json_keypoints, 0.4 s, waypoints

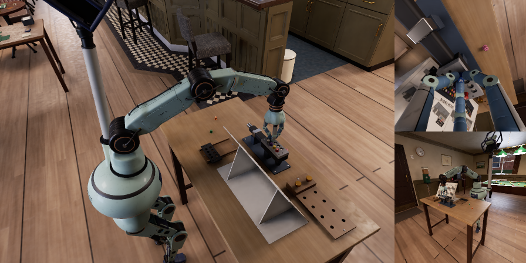R 617 -162 123, -8 -15 -99, 47 -88 10, 8, tips 0 -11 146, 12 6 146, -11 6 146. Base. Camera -30 -849 1003, 27 69 -67, 90 -42 -8
{"arm": {"points": [626.6, -143.6, 241.2, 610.3, -149.5, 121.6, 623.7, -174.3, 124.4], "thumb": [0.0, -10.8, 146.4], "index": [11.6, 6.5, 145.7], "middle": [-10.9, 6.0, 146.1]}, "base": [0.0, 0.0, 0.000]}

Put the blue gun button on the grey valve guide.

{"arm": {"points": [626.2, -144.8, 247.4, 612.4, -153.6, 128.1, 622.0, -171.0, 129.9], "thumb": [1.0, -3.2, 142.9], "index": [-0.2, 0.2, 139.1], "middle": [-0.4, 0.2, 140.2]}, "base": [0.2, -0.1, 0.001]}
